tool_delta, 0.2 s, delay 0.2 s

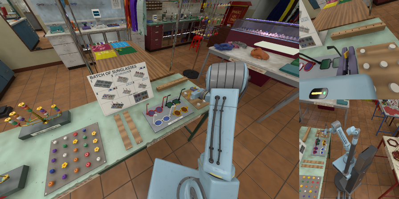R 316 472 568, -47 22 85, 88 0 48, 3. Base. Head 15 46. Camera 613, 0 72 70, 100 0 0

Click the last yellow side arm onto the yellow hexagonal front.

R479450443501498499497 B500500500 E499500
